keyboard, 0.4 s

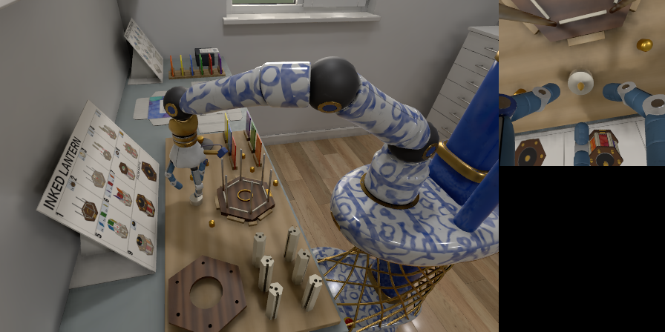R -145 548 572, 0 100 -1, -48 0 -88, 54, tips 0 -36 146, 30 17 146, -30 17 146. Base. Camera 639, 2 64 77, 100 -3 0

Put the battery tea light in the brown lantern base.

> d4 f11 w2
